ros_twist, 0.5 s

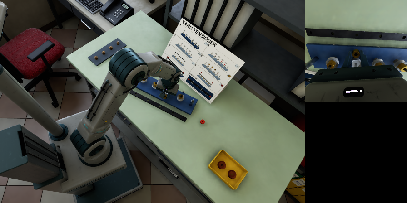R 505 132 50, 0 0 -100, -71 71 0, 23. Base. Camera 145 -299 1040, 25 38 -89, 90 -42 7

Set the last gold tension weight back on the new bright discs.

twist: {linear: {x: 0.052, y: 0.040, z: 0.114}, angular: {x: 0.00, y: 0.00, z: 0.00}}
gripper: {position: 0.017}
cmd_vel: {linear: {x: 0.000, y: 0.000}, angular: {z: 0.000}}
